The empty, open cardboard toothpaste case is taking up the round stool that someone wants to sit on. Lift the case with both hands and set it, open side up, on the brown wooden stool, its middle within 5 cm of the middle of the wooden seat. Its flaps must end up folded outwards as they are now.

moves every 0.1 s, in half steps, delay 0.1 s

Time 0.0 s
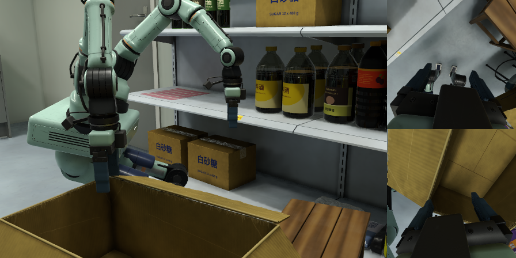C514 R443588471500600500497500400094e436470517 L527585597500600500497500400094e478482631

hold
R502500502500502500500
R506498504500504498500
R512494510502508496500
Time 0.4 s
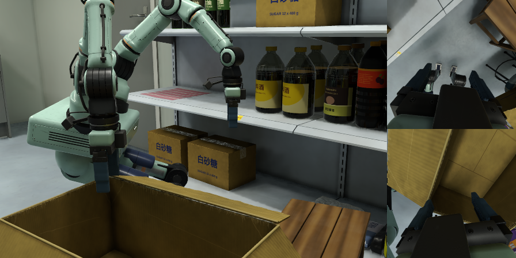C514 R443588471500600500496500400094e436470517 L527585597500600500497500400094e478482631

R518490513502514492500
R522486517504520488500
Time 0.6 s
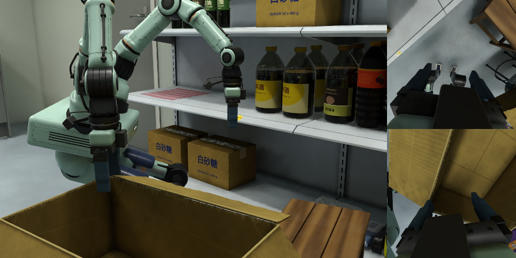C514 R444588472501600500494500400094e436470517 L527585597500600500497500400094e478482631

R527484521504526484500
R529482523505532482500
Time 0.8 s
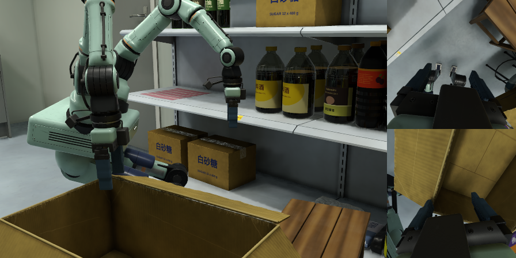C514 R445587473504600501490501401094e436469519 L527585597500600500497500400094e478482631

R531482523507534482500
R533482521507536480500
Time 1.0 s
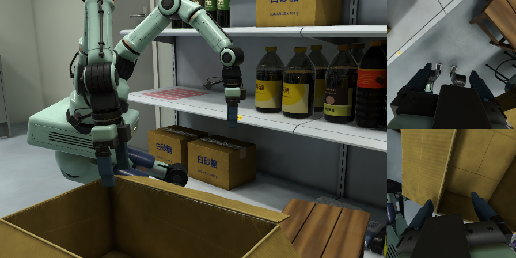C514 R448585475509600501481503402094e435468520 L527585597500600500497500400094e478482631

R533484521507536480500
R533484521505536480500
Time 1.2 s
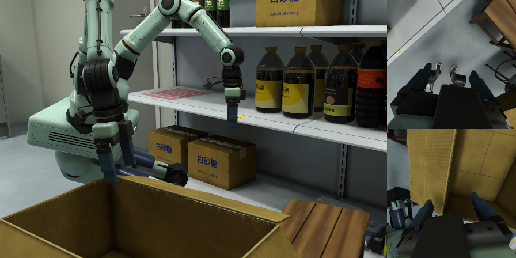C514 R450584477514599503471507404094e435467522 L527585597500600500497500400094e478482631

R531486521505536480500
R529490521505532482500
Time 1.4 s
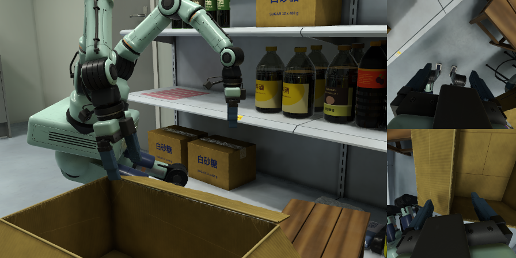C514 R453582478521598502462510408094e435466523 L527585597500600500497500400094e478482631

R524496517506528486500
R520500515504520490500
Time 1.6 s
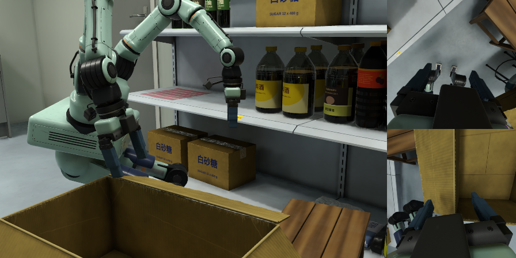C514 R455581480526597501453514413094e434465525 L527585597500600500497500400094e478482631

R514502512502514492500
R510502508
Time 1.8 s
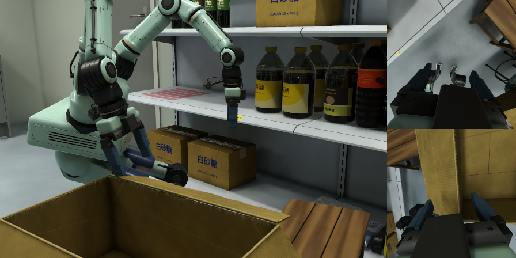C514 R457581482529596501448517416094e434465526 L527585597500600500497500400094e478482631

hold
hold
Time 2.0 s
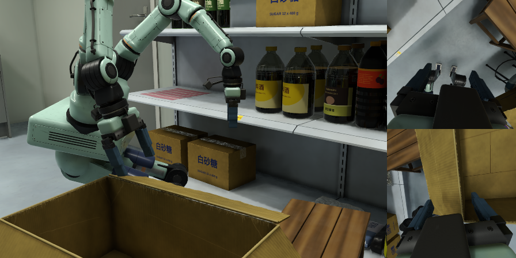C514 R458581483531595500446518418094e434465526 L527585597500600500497500400094e478482631

hold
R500504500
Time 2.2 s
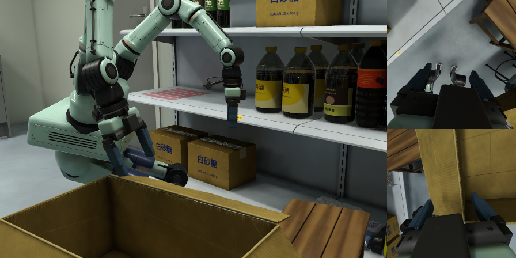C514 R459582483532595500446518418094e434465526 L527585597500600500497500400094e478482631

R502518498502500500500
R504538498
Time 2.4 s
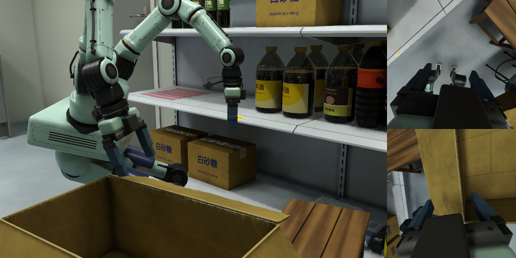C514 R459582483532595500446518418094e434465526 L527585597500600500497500400094e478482631

R510558498502500498500
R514570502
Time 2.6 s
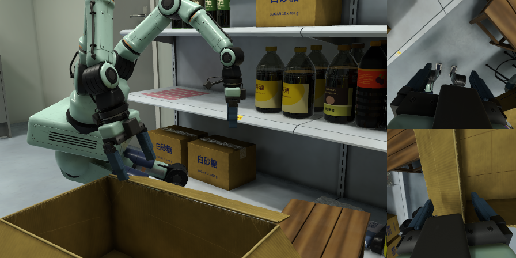C514 R459585482532595501446519418094e435466524 L527585597500600500497500400094e478482631

R518566511
R521552519
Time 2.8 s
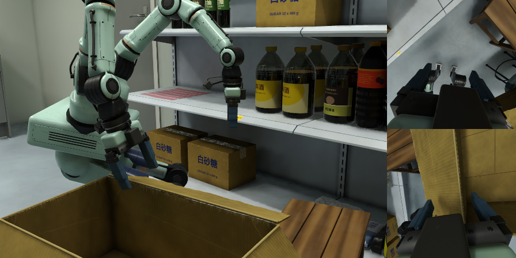C514 R461593483532595501446519418094e436471517 L527585597500600500497500400094e478482631

R529532525500504500500
R539516525500510500500
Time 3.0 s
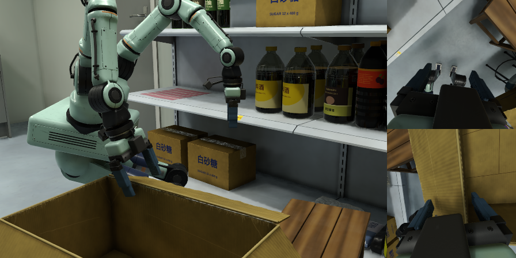C514 R462595484532595501446519418094e437472515 L527585597500600500497500400094e478482631

R547506523500516500500
R557502522500518500500
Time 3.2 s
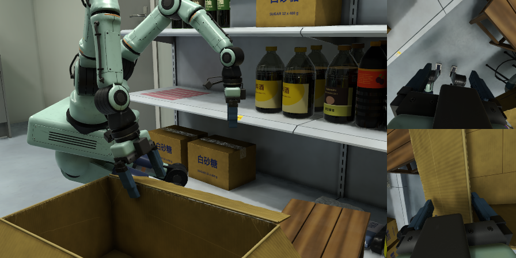C514 R465597486532595500443519420094e438472515 L527585597500600500497500400094e478482631

R565500520500522500500
R573500518500524500500
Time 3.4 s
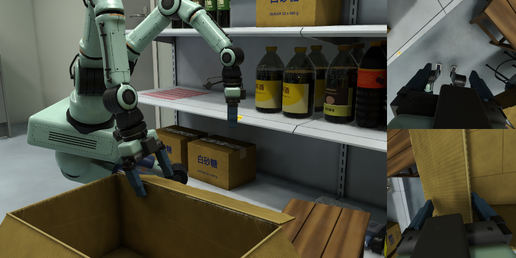C514 R470597488532595498439519423094e439472515 L527585597500600500497500400094e478482631

R576498516500526500500
R580498514500528500500
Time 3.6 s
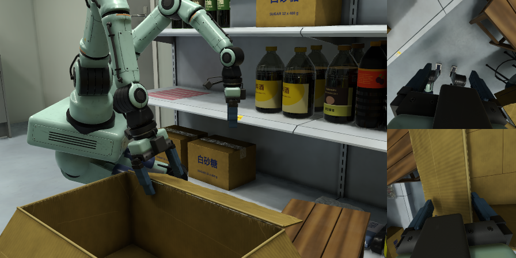C514 R476597489532595496433519428094e440472516 L527585597500600500497500400094e478482631

R582498512500528500500
R582498508500528498500
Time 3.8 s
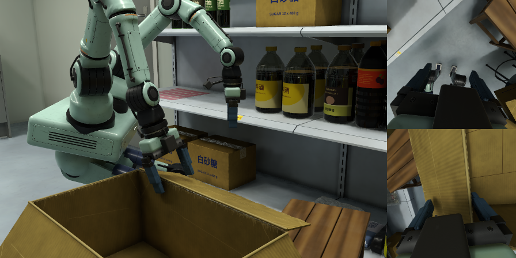C514 R484597491531595493426519435094e443473517 L527585597500600500497500400094e478482631

R580500504500526498500
R576500502500526500500e553512523
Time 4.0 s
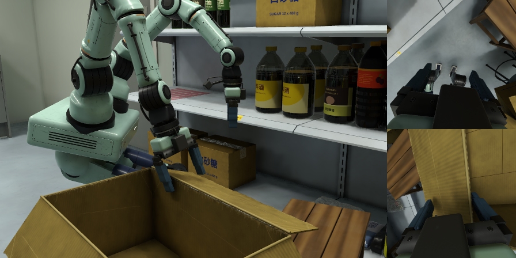C514 R491597491531595490422519441094e447474518 L527585597500600500497500400094e478482631

R570500500500524500500e557512530
R566498498500522500500e557512534
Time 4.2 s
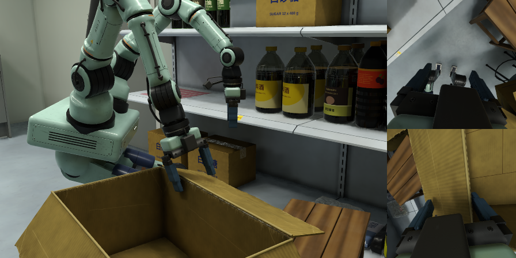C514 R495597491530595489419519445094e449475519 L527585597500600500497500400094e478482631

R550496499500518498500e543508529 Le504502510
R530496499e524504517 Le511506522
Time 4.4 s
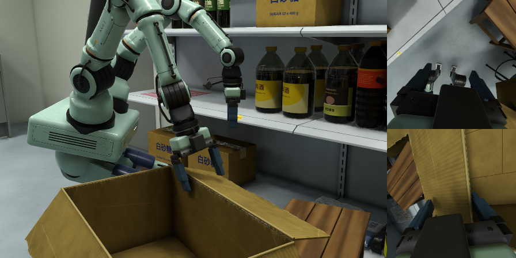C514 R501597491529595487415519450094e454476521 L527585597500600500496500400094e478482631

Re506500506 Le517510532
R502500500500500500500 Le517512536
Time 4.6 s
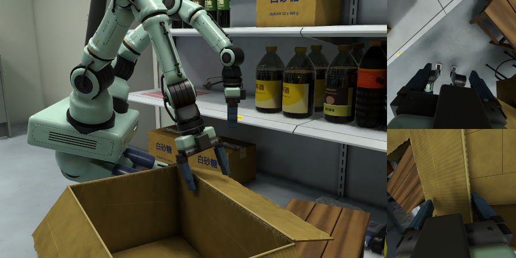C514 R503597491529595486414519453094e457476523 L527585597500600500496500400094e478482633

Le519514537
Le517514536
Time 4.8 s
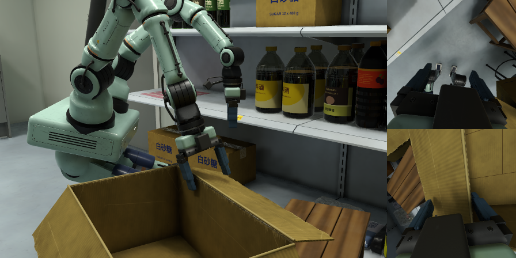C514 R503597491529595486414519453094e457476523 L527585597500600500496500400094e480483635

R510500500500504500500 L498500494
R520500497500508500500 L494500484500502498500
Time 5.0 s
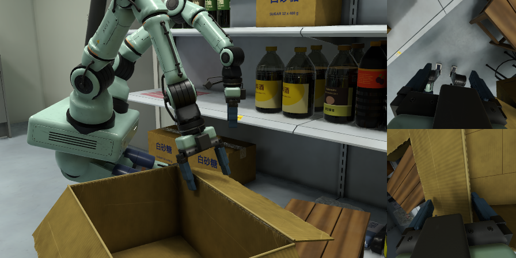C514 R503597491529595486414519453094e457476524 L527585597500600500497500400094e481484639

R528500497500508500500 L487498468498506494500
R524498497500508500500 L481498453498510490500
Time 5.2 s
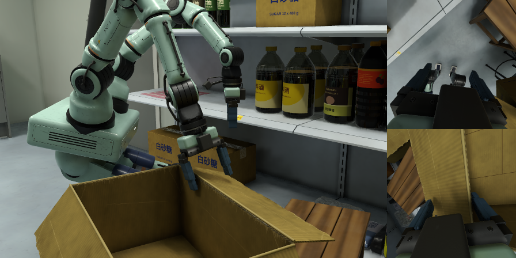C514 R505597491529595485413519455094e458477524 L527585596501600500496500400094e482485639

R508492496 L476496433498516486500
R490480492 L470494415497522482500
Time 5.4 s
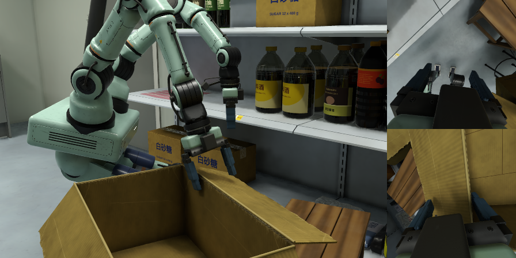C514 R507597491528595485412519457094e461477526 L524585590505600499492499400094e480484637

R470460485 L465494401495526478500
R453438479 L461492395493530474500e475486449
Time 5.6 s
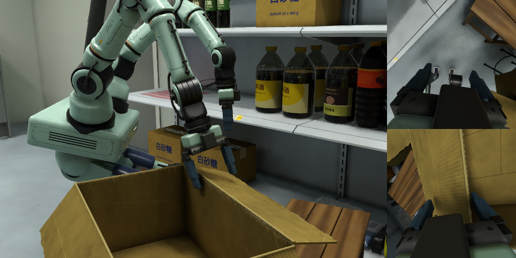C514 R506595490528595484412519457094e460477527 L522585585509600498486499401094e480483635

R435440466500500502500 L461492395493532472500e470486447
R419456454500500506500 L461490395493532470500e466486443
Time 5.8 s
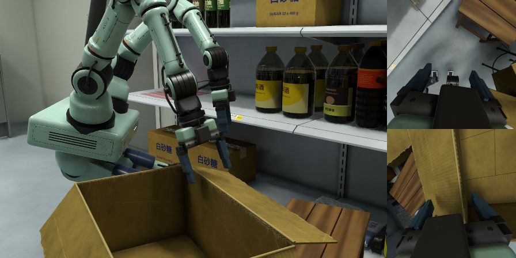C514 R502590488528595484412519457094e456474527 L519584576516599495478499402094e477482630

R404478441498502510500 L463490397493532470500
R396486435498504514500 L463490397493532470500
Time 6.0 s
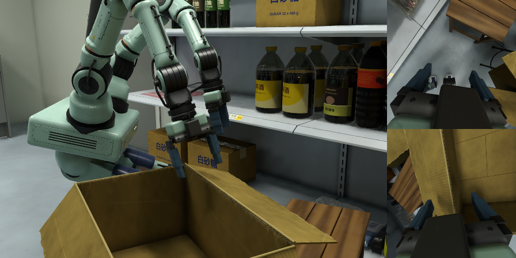C514 R495586484527595484411518457094e451470527 L516583567524597492469499405094e475481625

R392488433496504516500 L465490401493532470500
R390488431496504516500 L465490401493534470500
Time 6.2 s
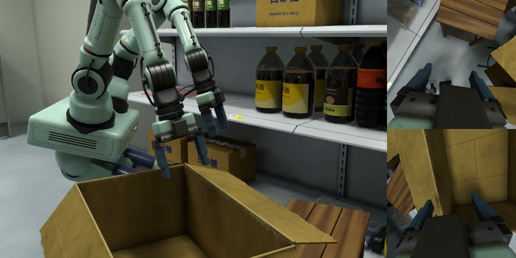C514 R486585479523596483410514458094e447469526 L513582559531594487460501408094e472480620

R390488431496504516500 L465490403493534470500
R390490431497504518500 L465490403495534470500
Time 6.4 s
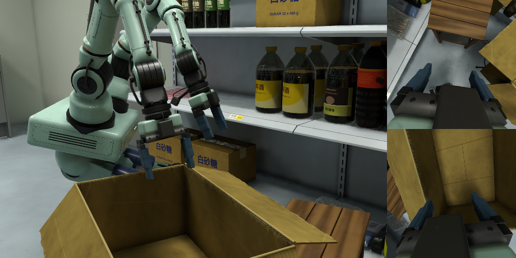C514 R477584473518597482409509459094e445469525 L510582550538591482451503413094e468479615

R392490431497504518500 L463492403495532470500
R392492431497504518500 L463492403493532470500
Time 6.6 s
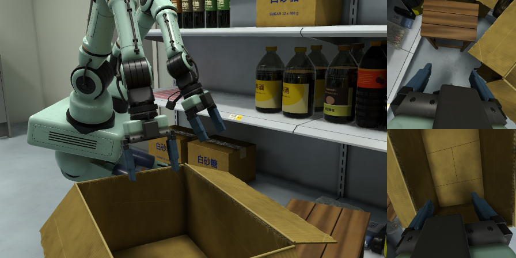C514 R468583467513597481409505460094e443469524 L507581542543587477443506418094e463479609

R392492431498504516500 L463492401493532470500
R392494431498504516500 L461492397493532470500
